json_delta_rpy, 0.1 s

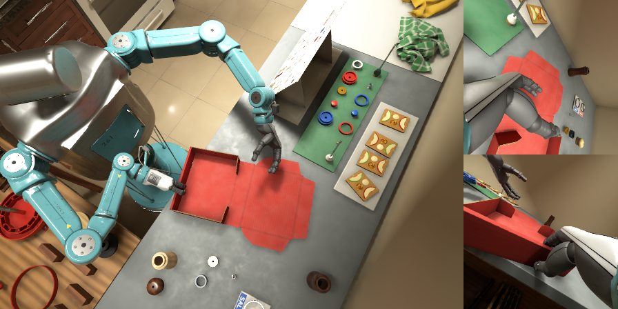R 424 -36 22, 40 19 -89, 91 -4 40, 4, tips 10 39 123, 22 55 124, 3 60 126. L 665 164 132, 16 -98 -7, -62 -15 77, 82, tips 15 2 124, 21 -95 126, 4 -95 125. Base. Camera 794 -93 984, -26 25 -93, 85 52 -10

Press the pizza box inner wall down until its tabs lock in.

{"right": {"position": {"x": -0.6, "y": 0.2, "z": -0.1}, "rotation": {"roll": 0.1, "pitch": -1.8, "yaw": -1.2}, "grip": 0.00}}
